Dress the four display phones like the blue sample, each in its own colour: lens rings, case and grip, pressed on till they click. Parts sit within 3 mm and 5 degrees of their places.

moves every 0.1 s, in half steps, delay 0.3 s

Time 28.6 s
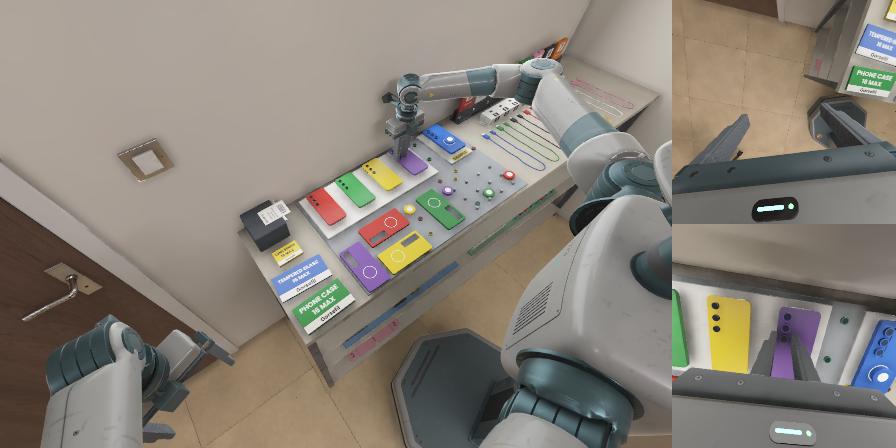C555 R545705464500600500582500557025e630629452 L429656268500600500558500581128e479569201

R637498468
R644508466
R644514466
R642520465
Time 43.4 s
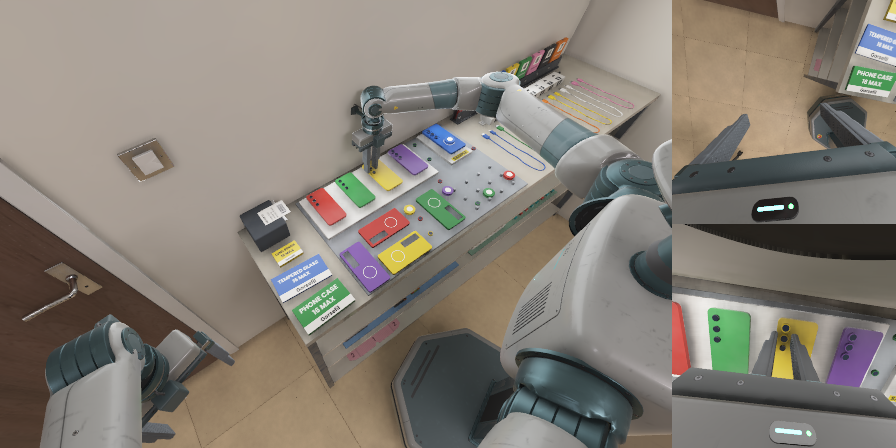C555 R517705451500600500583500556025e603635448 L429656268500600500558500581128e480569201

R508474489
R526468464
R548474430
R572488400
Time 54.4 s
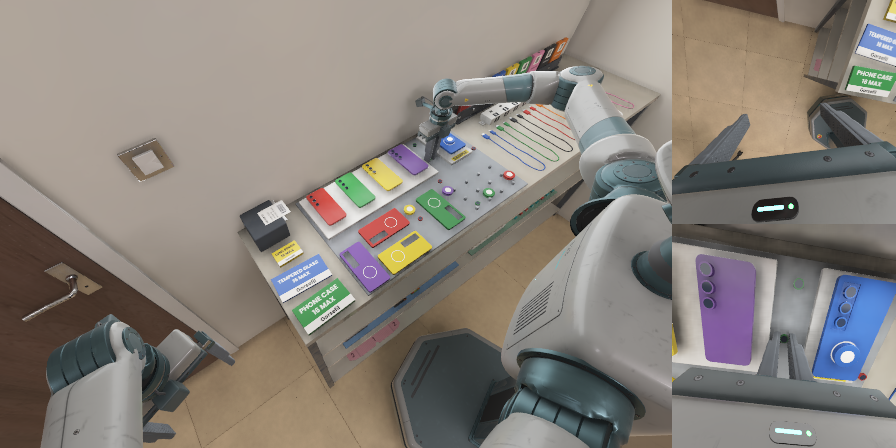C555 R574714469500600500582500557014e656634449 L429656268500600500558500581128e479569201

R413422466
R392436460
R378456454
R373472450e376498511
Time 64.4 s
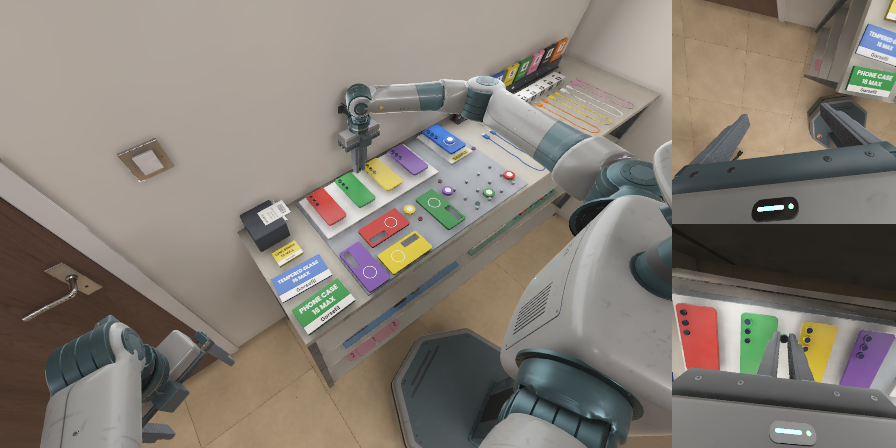C555 R503700442500600500582500557014e586636442 L429656267500600500558500581128e480569201

hold
R497500497500500500500
hold
hold
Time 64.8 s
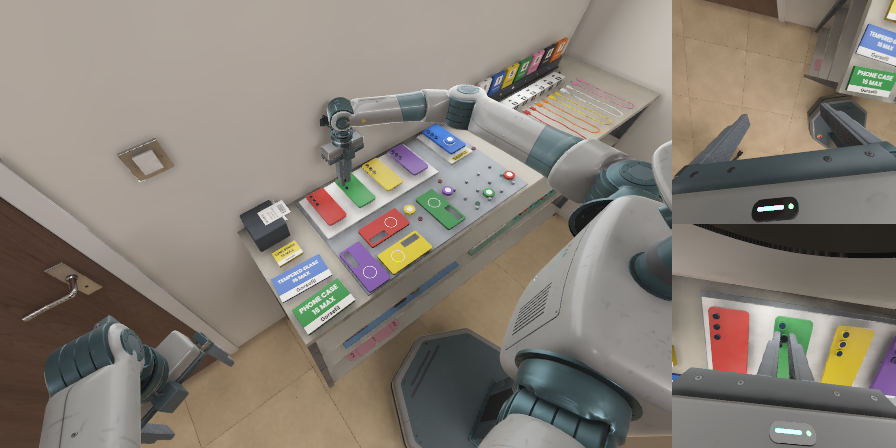C555 R493703434500600500582500557014e579637438 L429656267500600500558500581128e480569201

hold
R503504500
R504510499
R504516499
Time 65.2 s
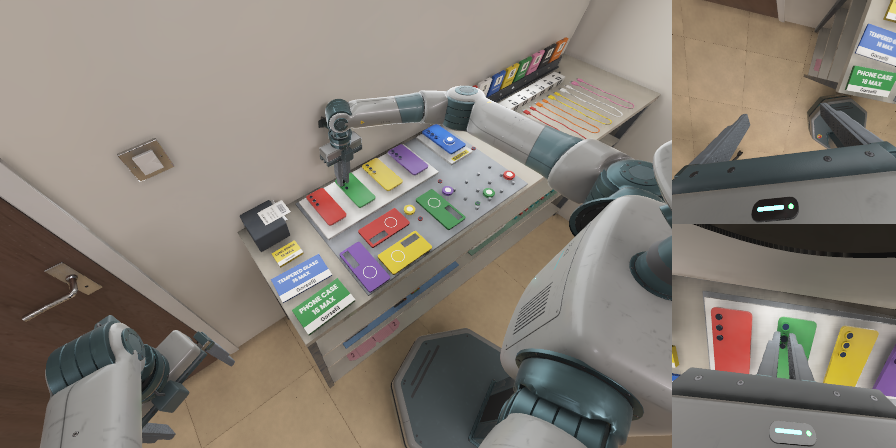C555 R493703434500600500582500557014e578637438 L429656267500600500558500581128e480569201

R503518500
R504522501
R503526500
R503526500
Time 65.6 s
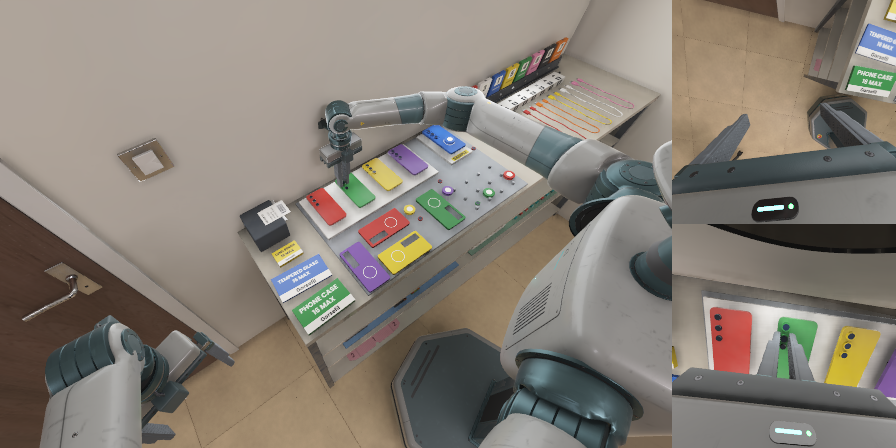C555 R493705434500600500582500557014e578638438 L429656267500600500558500581128e480569201

hold
R503510500
R503494500
R503490500
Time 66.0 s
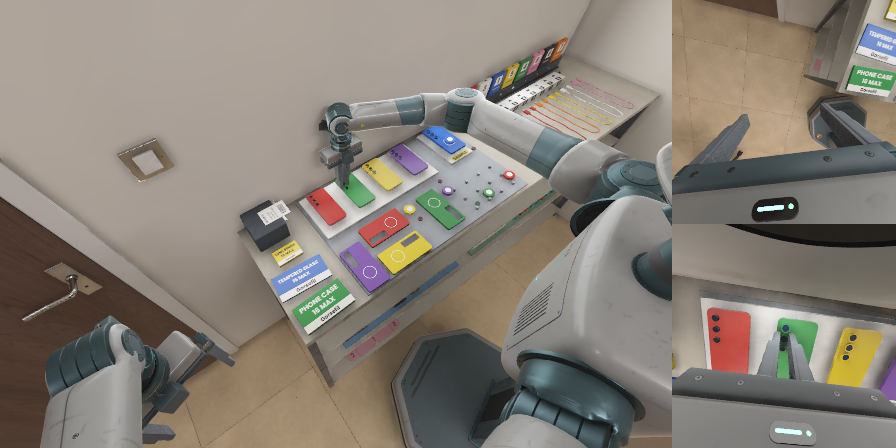C555 R493706434500600501582500557014e578638438 L429656267500600500558500581128e479569201

hold
hold
hold
hold
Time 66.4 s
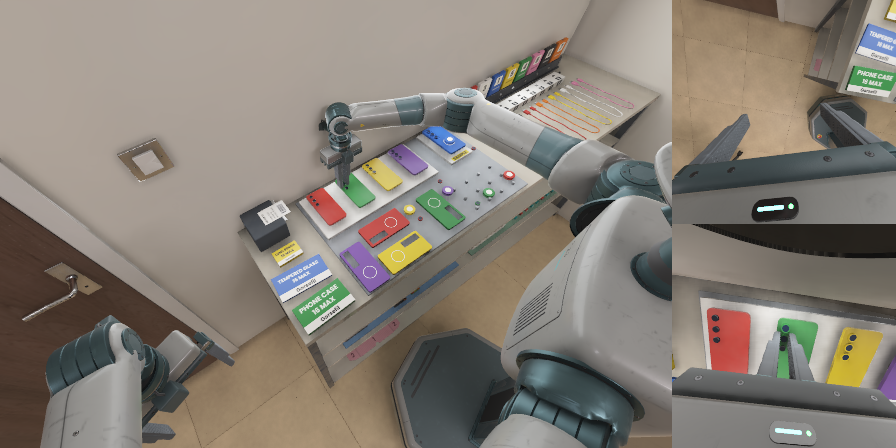C555 R493706434500600500582500557014e578638438 L429656268500600500558500581128e479569201

hold
R503492500500500500511
R503496500
hold
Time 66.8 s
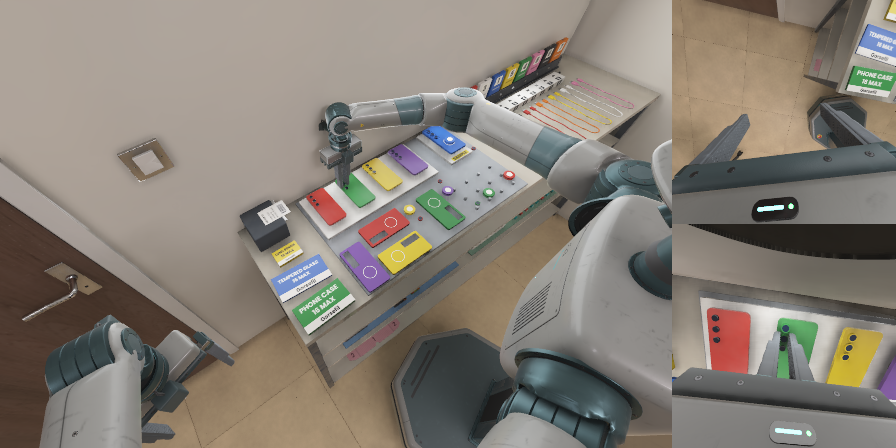C555 R493706434500600500582500557014e578638438 L429656267500600500558500581128e480569200

hold
R507494498
R516478498500502500500
R544468492500506500500
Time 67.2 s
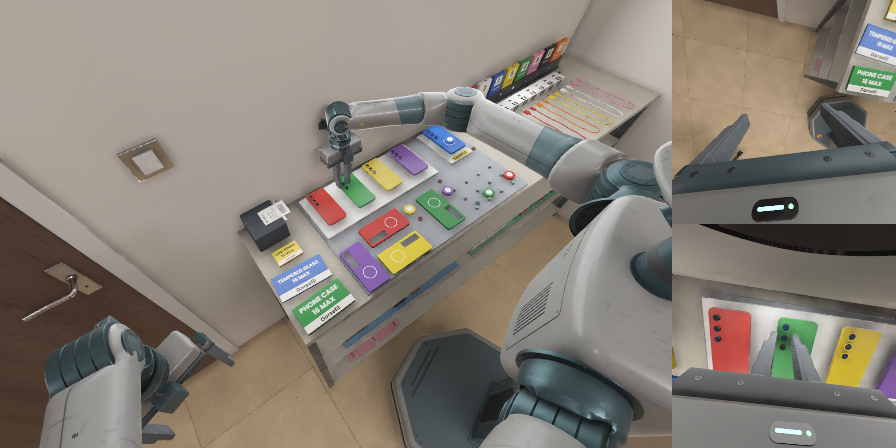C555 R493705434500600500582500557025e578638438 L429656267500600500558500581128e480569201

R586472486499510501500
R623484479499516501500
R644496478499518501500
R651502476500520500500
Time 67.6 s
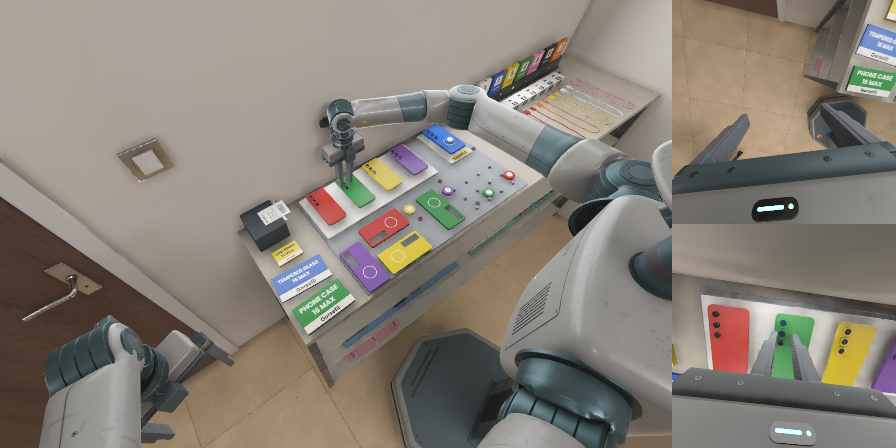C555 R498702433500600500584500555025e583636441 L429656267500600500558500581128e480569201

R652506475499520499500
R652506472499520499500
R652506472497520497500
R652508472499520499500
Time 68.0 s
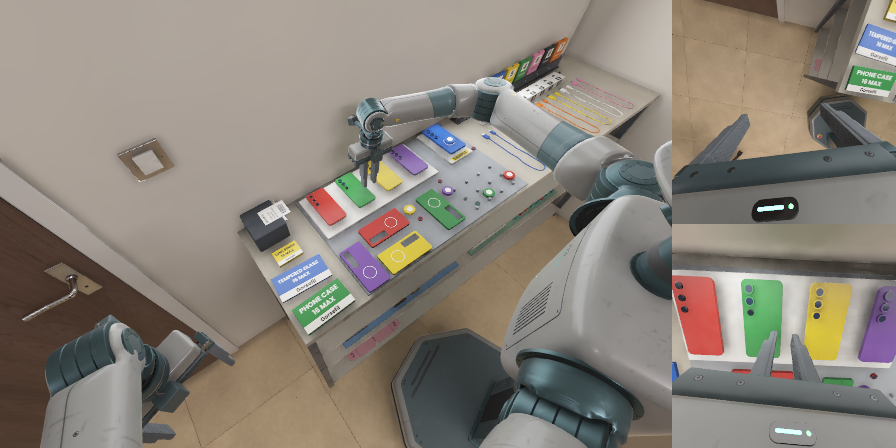C555 R520701430499600501589501546025e604638448 L429656267500600500558500581128e479569201

R652508475499520499500
R652510475499520499500
R651510473497520497500
R652512472497520497500
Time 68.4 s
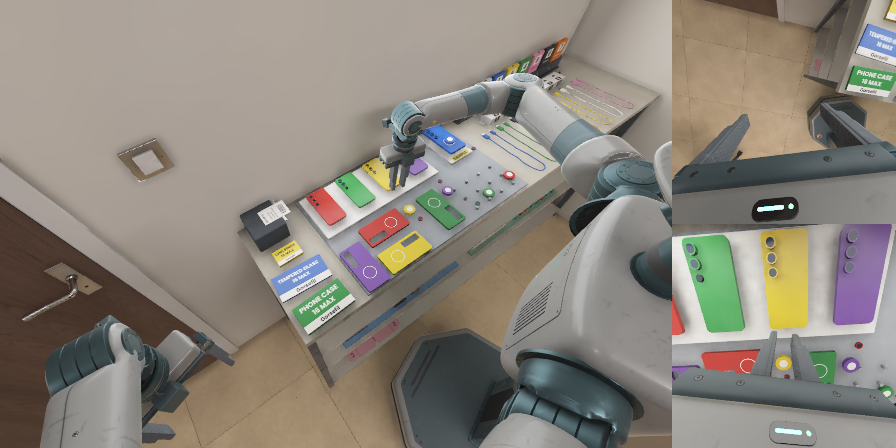C555 R541702426499600501593501537025e620638451 L429656267500600500558500581128e479569201

R652512472499520499500
R652512472499520499500
R649512472499520499500
R648514473499520499500
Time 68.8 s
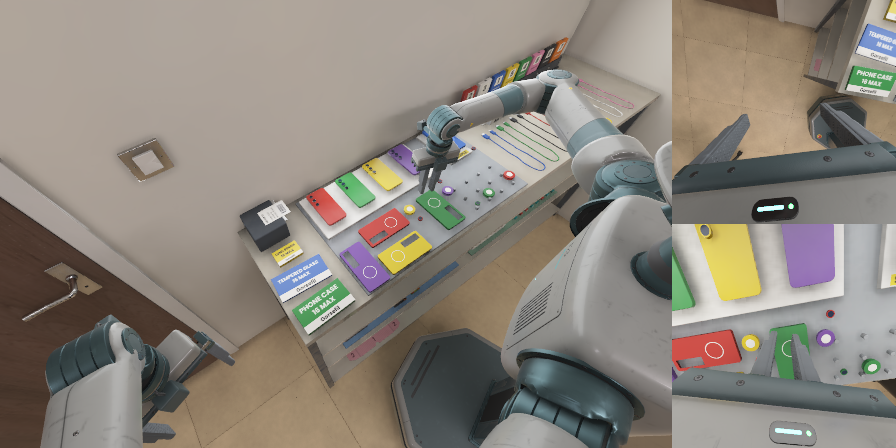C555 R565704422499600500596501527025e643637451 L429656268500600500558500581128e479569201

R645516473499520499500
R628516476499518499500
R597514483
R556510490
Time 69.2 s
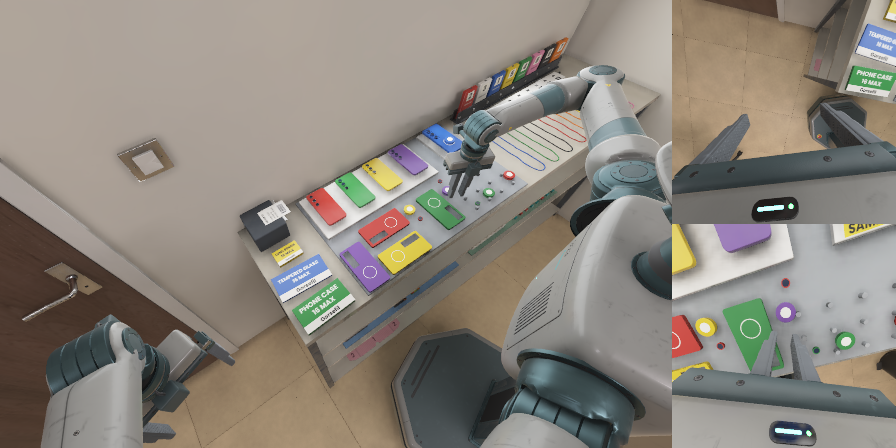C555 R588706418499600500599501516025e666632445 L429656268500600500558500581128e479569201

hold
hold
hold
hold
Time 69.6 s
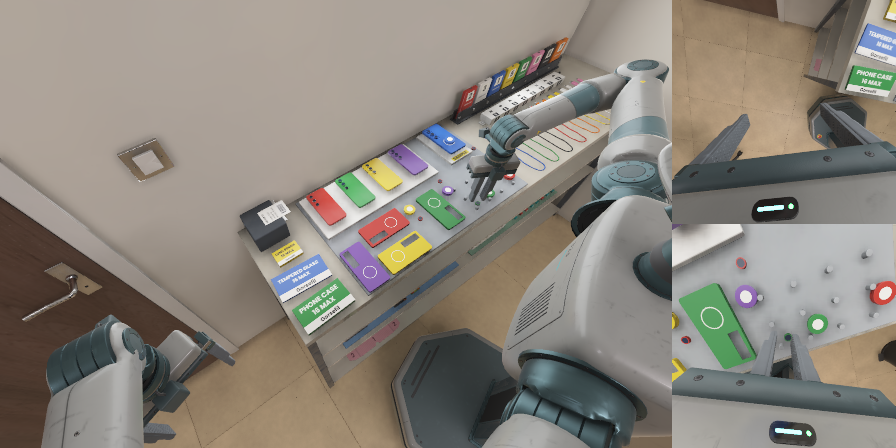C555 R603709416499600500600501509025e684626438 L429656267500600500558500581128e479569201

R503498497500502500500
hold
hold
hold
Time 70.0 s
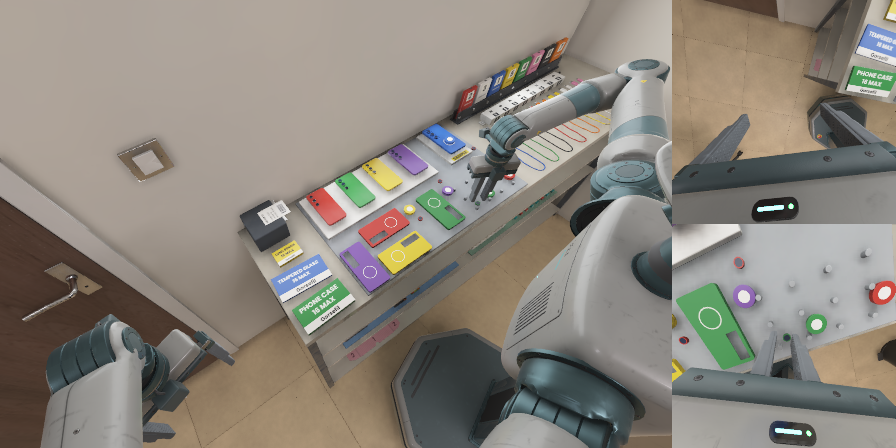C555 R603709416500600500600500509025e684626438 L429656268500600500558500581128e479569201

R507512498
R513524496
R514530494
R508526494
R504516496
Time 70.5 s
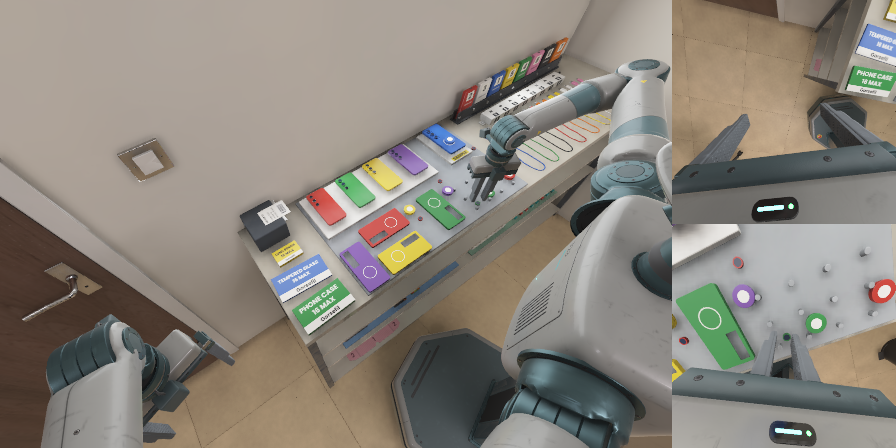C555 R604710416500600500600500508025e685626437 L429656268500600500558500581128e479569201

hold
hold
R501500499500500500481
hold
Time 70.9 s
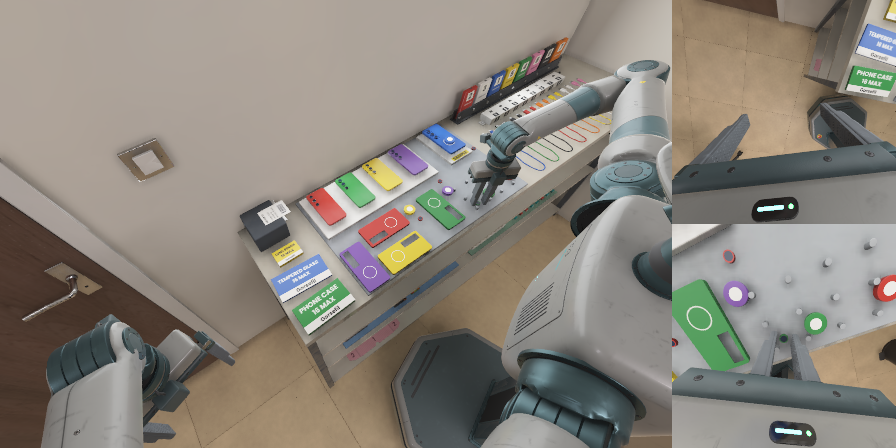C555 R605714415500600500600500508025e685626437 L429656268500600500558500581128e479569201

hold
hold
R500496500
R494480500500498500500
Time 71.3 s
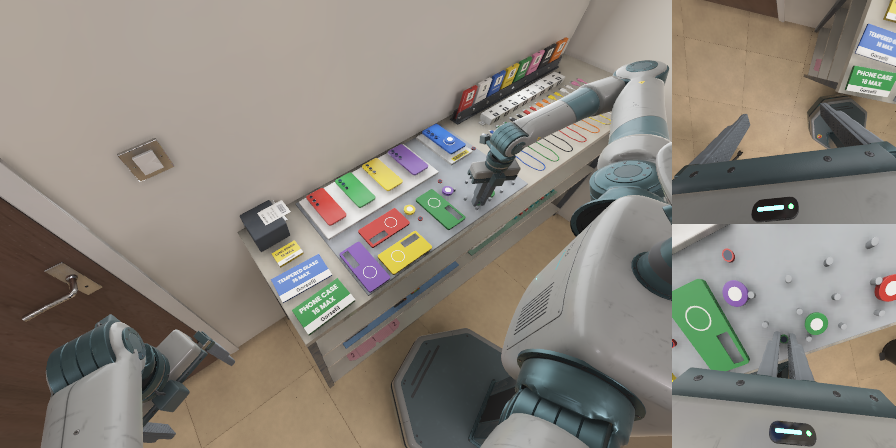C555 R605714415500600500600500508014e685626437 L429656268500600500558500581128e479569201

R482464502
R446456504501492501500
R408458509500486500500
R376466514500482500500
R360474518500480500500e348548554
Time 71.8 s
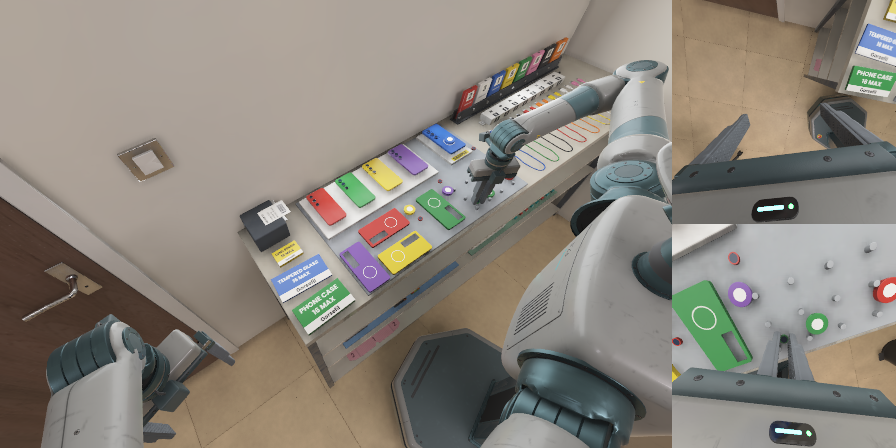C555 R603711415500600500600500509014e684626438 L429656268500600500558500581128e479569201

R355478518501480501500e347540547
R353480520501480501500e347530538
R353482520501480501500
R353484520501480501500
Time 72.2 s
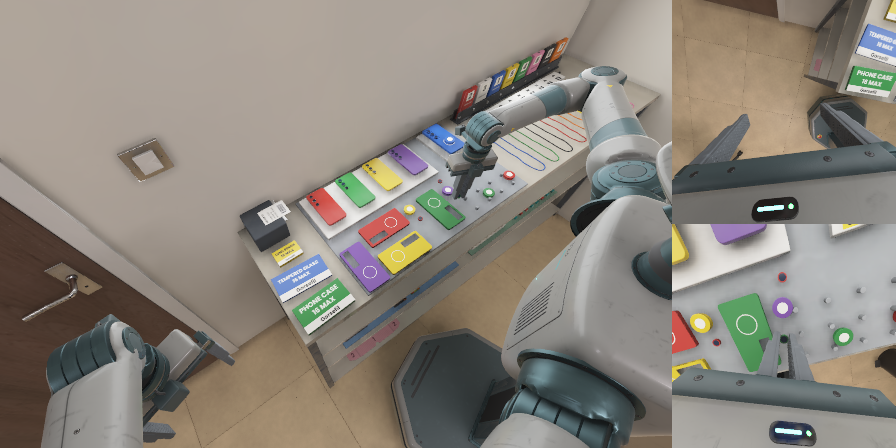C555 R584706418500600499598500519014e668633445 L429656268500600500558500581128e479569201

R352486518501480501500
R353488520501480501500
R353488520501480501500
R353490520501480501500
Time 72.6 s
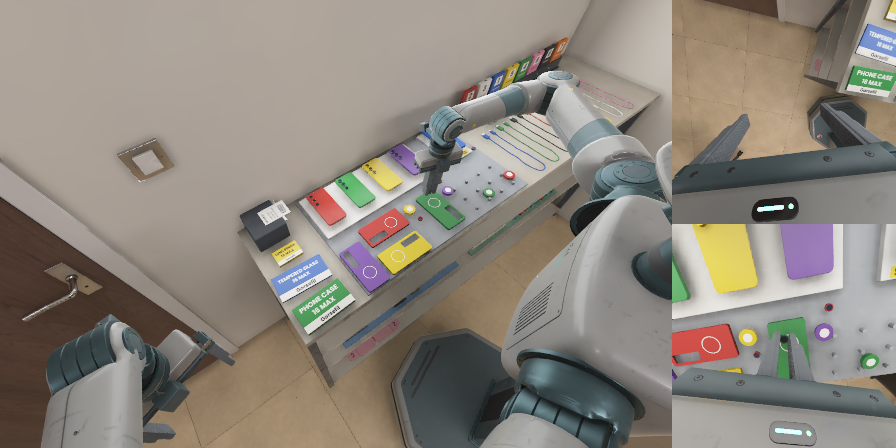C555 R558703421500600499595500531014e638638451 L429656268500600500558500581128e479569201

R353490520501480501500
R356492520501482501500
R356494520503482503500
R356496520503480503500
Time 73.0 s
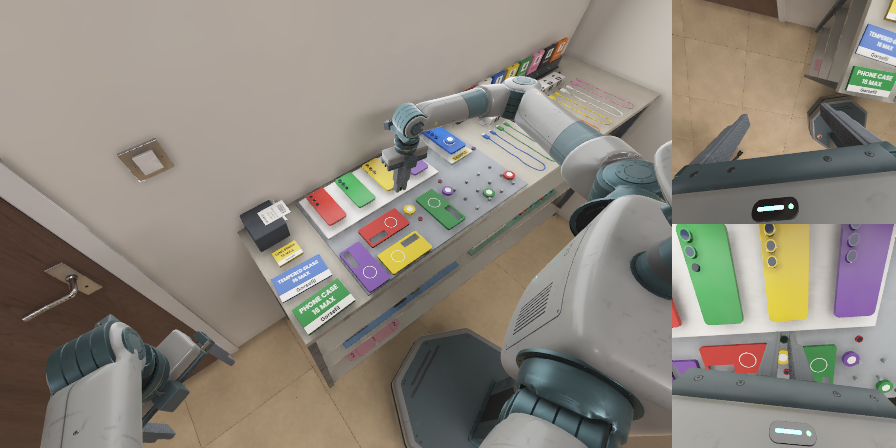C555 R537702424501600499592500540014e620640450 L429656268500600500558500581128e479569201

R359498520503480503500
R365500519501480501500
R389504518500484503500
R418508513501488504500
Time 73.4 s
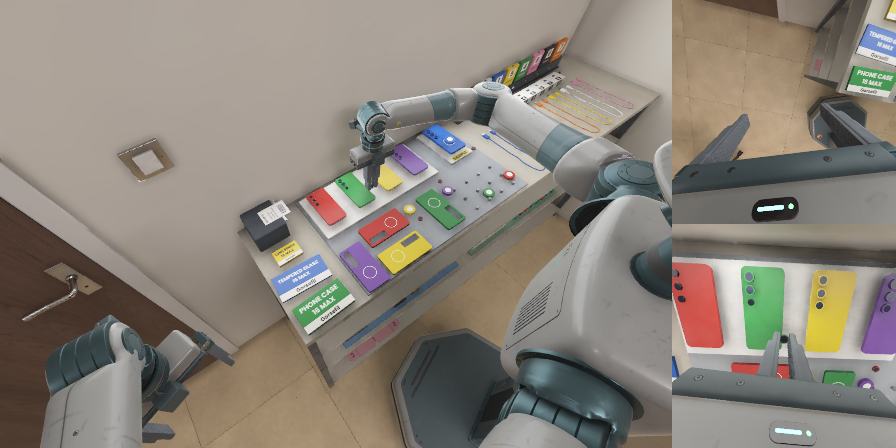C555 R511701427501600500586499551014e594640444 L429656267500600500558500581128e479569201

R453506508
hold
hold
R501500501500500500500
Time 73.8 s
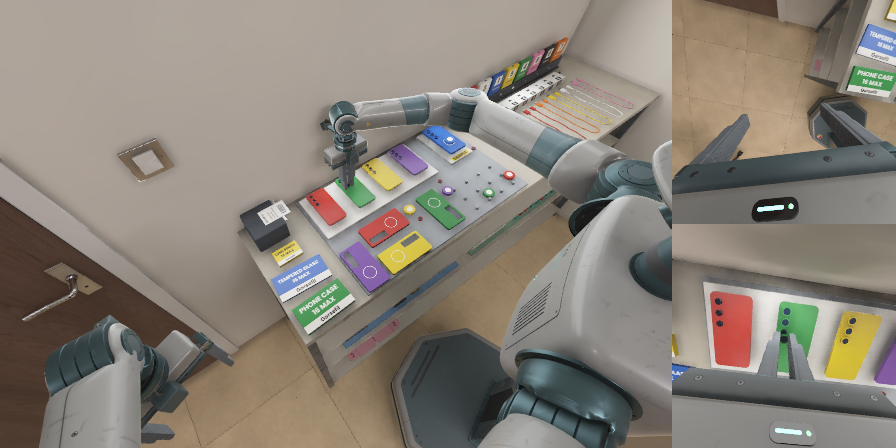C555 R496702429501600499582500557014e581639439 L429656267500600500558500581128e479569201

hold
hold
hold
R506498503
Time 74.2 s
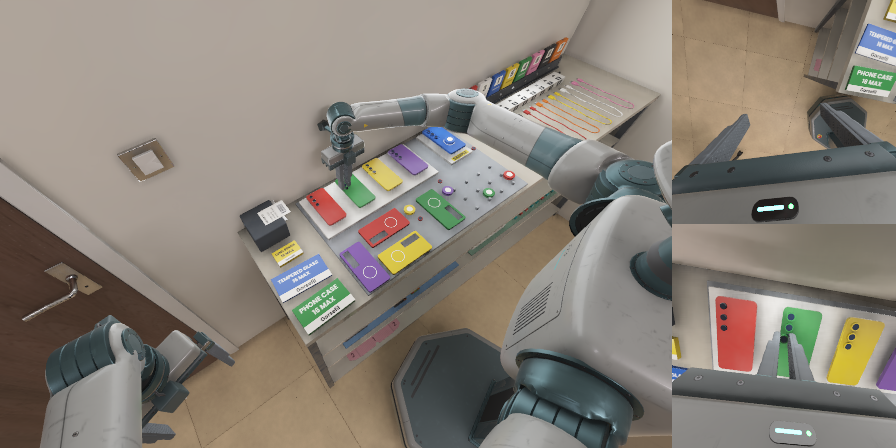C555 R494702430500600500582500558014e579639438 L429656267500600500558500581128e480569201

R509500503
R510500504
R510502504
hold
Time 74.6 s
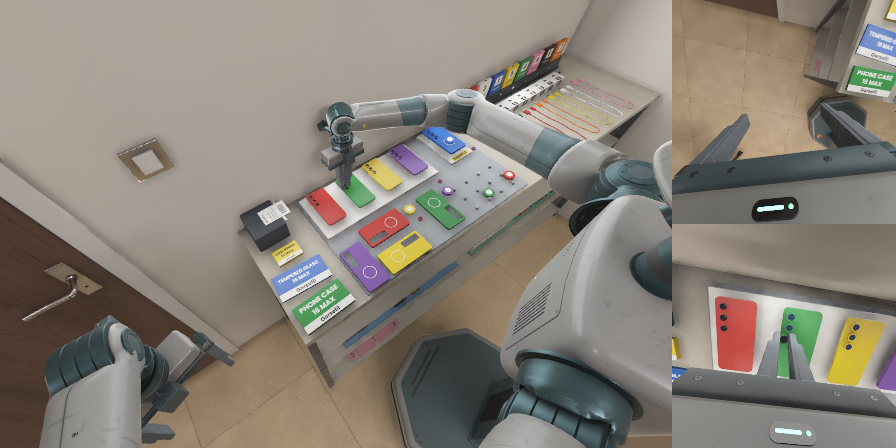C555 R494702430500600500582500557014e579639438 L429656267500600500558500581128e479569201

hold
hold
hold
R506504500
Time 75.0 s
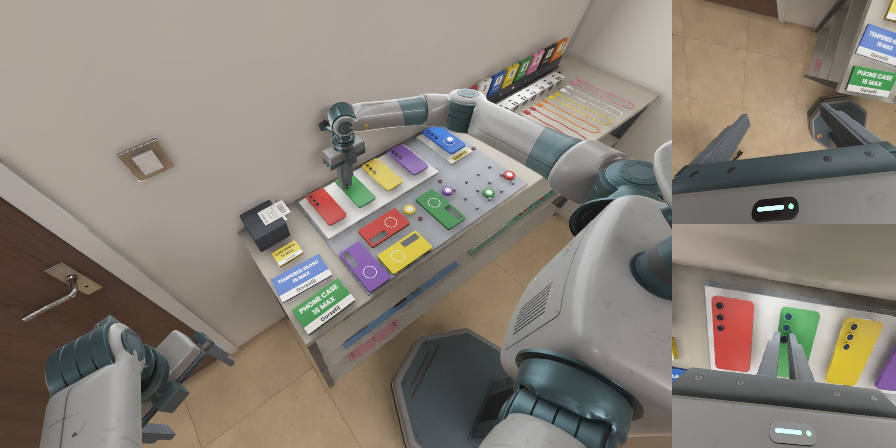C555 R495703430500600500582500557014e580639439 L429656267500600500558500581128e479569201

R506510500
R506516500
R504520501
R503522500
R503526500
R503528500
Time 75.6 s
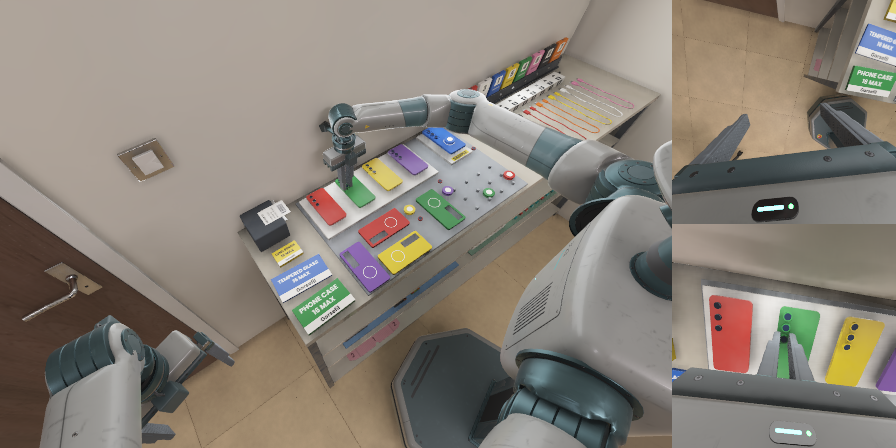C555 R496705430500600500582500557014e581640439 L429656267500600500558500581128e479569201

hold
R503512500
R503496500
R503492500
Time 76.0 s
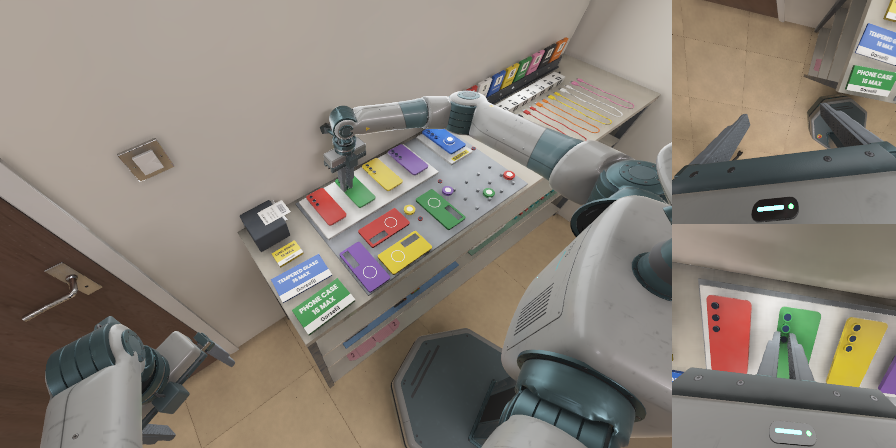C555 R496706430500600500582500557014e581641438 L429656267500600500558500581128e479569201

hold
hold
hold
R503494500501500501511
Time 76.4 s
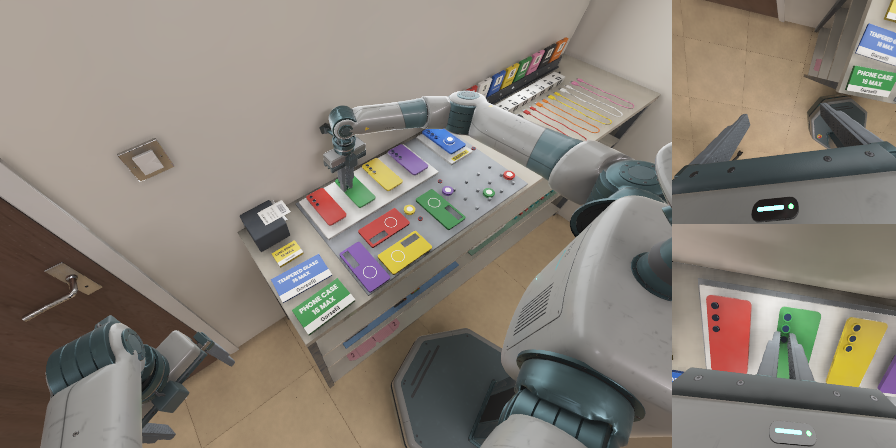C555 R496706430500600500582500558014e581641438 L429656268500600500558500581128e479569201

R503496500
R503498500500500500500
hold
R507492498
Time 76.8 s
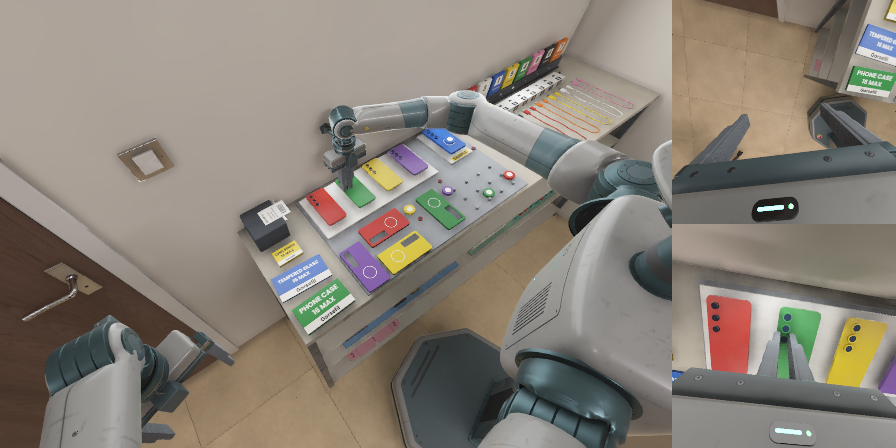C555 R495705430500600500582500558025e581640439 L429656267500600500558500581128e480569201

R515474493
R542466482
R580474463
R614488448
